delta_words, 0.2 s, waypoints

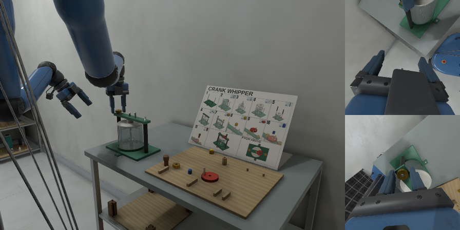R -249 282 1109, 0 100 0, 92 0 40, 40. L -413 279 1120, 55 81 19, -20 35 -92, 94. Base. Camera 453, 0 27 96, 100 0 0

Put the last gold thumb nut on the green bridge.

R right 2 up 14 tipaway 0 L right 0 B500500500
